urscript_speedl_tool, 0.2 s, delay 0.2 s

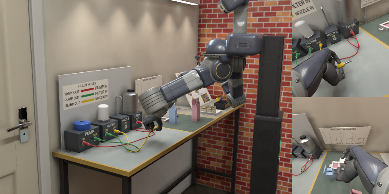R 224 305 2042, -43 76 -48, -74 0 67, 19, tips 17 23 106, 17 71 108, 6 43 74, -10 40 66, -21 39 60. L 49 484 1640, 18 94 29, 86 -1 -52, 3, tips 18 -33 106, 18 -59 108, 7 -44 64, -10 -41 58, -22 -42 52. Base. Camera 534, 0 18 98, 100 -1 0

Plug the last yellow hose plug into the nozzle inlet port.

speedl(in_tool([0.000, -0.002, -0.001, 0.00, 0.00, 0.00]), a=5) # right
rq_move(205) # right
set_thumb([0.000, 0.000, 0.000]) # right
set_index([0.000, 0.000, 0.000]) # right
set_middle([0.000, 0.000, 0.000]) # right
set_ring([0.000, 0.000, 0.000]) # right
set_little([0.000, 0.000, 0.000]) # right
speedl(in_tool([0.018, -0.045, 0.000, -0.02, 0.03, -0.69]), a=5) # left
rq_move(255) # left
set_thumb([0.000, 0.000, 0.000]) # left
set_index([0.000, 0.000, 0.000]) # left
set_middle([0.000, 0.000, 0.000]) # left
set_ring([0.000, 0.000, 0.000]) # left
set_little([0.000, 0.000, 0.000]) # left
set_base([0.000, 0.000, 0.00])
